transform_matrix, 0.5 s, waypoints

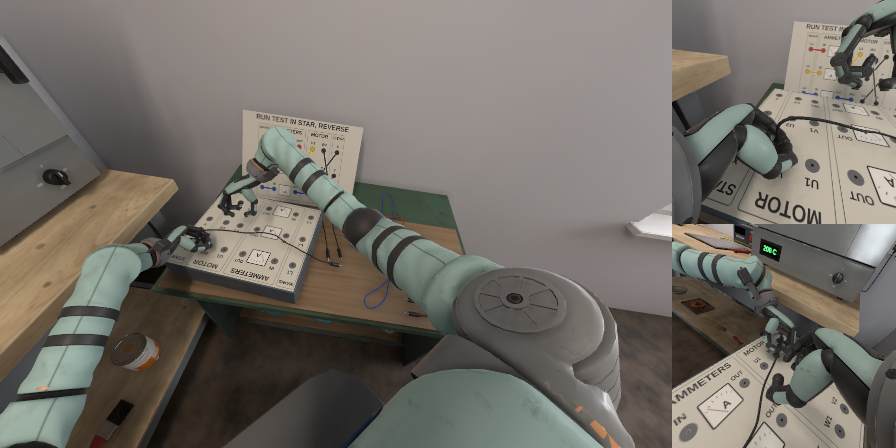R 580 -107 173, -40 25 -88, 53 85 0, 12, tips 14 22 90, 14 57 92, 5 37 63. L 607 -22 100, -17 -74 -66, -98 21 1, 0, tips 16 -33 90, 16 -41 91, 6 -38 53. Base. Head -36 41. Camera 144 -51 612, 50 -44 -75, -57 -81 9
right matrix: -0.750 0.528 -0.399 0.580 0.463 0.849 0.253 -0.107 0.473 0.004 -0.881 0.173; gripper: 0.012; thumb: 0.014 0.022 0.090; index: 0.014 0.057 0.092; middle: 0.005 0.037 0.063
left matrix: -0.131 -0.977 -0.166 0.607 -0.644 0.211 -0.735 -0.022 0.754 0.011 -0.657 0.100; gripper: 0.000; thumb: 0.016 -0.033 0.090; index: 0.016 -0.041 0.091; middle: 0.006 -0.038 0.053
base: 0.000 0.000 0.000
head: -0.620 0.718

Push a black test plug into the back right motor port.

right matrix: -0.748 0.531 -0.397 0.580 0.471 0.847 0.246 -0.106 0.467 -0.003 -0.884 0.173; middle: 0.005 0.036 0.062
left matrix: -0.128 -0.978 -0.166 0.609 -0.645 0.209 -0.735 -0.021 0.753 0.013 -0.658 0.101; gripper: 0.001; thumb: 0.017 -0.043 0.085; index: 0.018 -0.032 0.085; middle: 0.006 -0.037 0.053
base: 0.000 0.001 0.001
head: -0.619 0.718
